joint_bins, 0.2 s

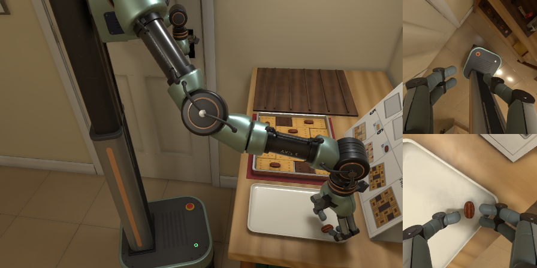R joints 22 36 52 34 -80 52, 476 -553 21, 0 0 -100, 28 -96 0, 27, tips 0 -23 130, 12 22 131, -12 21 131. L joints -41 4 141 3 -100 113, 200 243 97, 0 0 -100, 34 -94 0, 45, tips 0 32 145, 12 -30 146, -12 -30 146. Torso joints 916. Base. Camera 124 -991 728, 8 78 -62, 99 -15 -6

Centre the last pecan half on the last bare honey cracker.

131 125 119 125 133 131 56 128 128 128 128 128 128 128 128 128 128 128 128 128 128 128 93 128 128 128 128 128 128 128 128 128 128 128 128 128
